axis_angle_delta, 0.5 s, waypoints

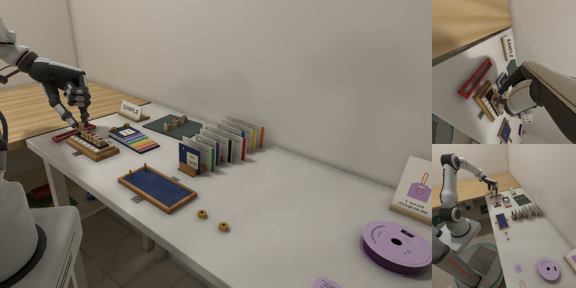R 600 -30 79, -53 -40 -75, 69 -71 -11, 1, tips 30 47 177, 30 81 179, 8 57 91, -14 53 84, -30 53 77. Base. Camera -332 -272 444, 88 -17 -44, -17 -98 4

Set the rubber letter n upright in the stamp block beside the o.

position: -0.2 -0.7 -1.4; rotation: 0.60 0.76 -0.23 3.1; gripper: 0.0; thumb: 0.0 0.4 -0.1; index: 0.0 -0.4 -0.1; middle: 0.0 0.0 0.0; ring: 0.0 0.0 -0.1; little: 0.1 0.0 0.0
